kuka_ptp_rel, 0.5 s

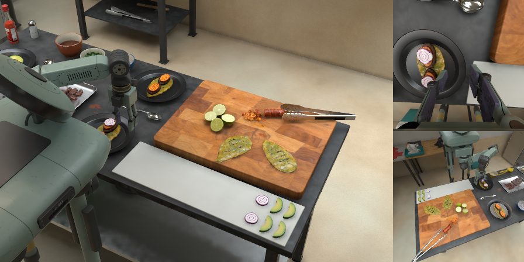R joints -78 114 63 123 56 98 -57, 561 47 94, 0 1 -100, 7 -100 0, 47. Torso joints 534. Base. Camera -512 -810 1228, 67 36 -66, 48 -88 1

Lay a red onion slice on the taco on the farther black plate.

PTP_REL {A1 17.90, A2 0.25, A3 -2.27, A4 2.97, A5 -2.00, A6 -0.35, A7 -27.18}
SET_torso({t1 -1.2})
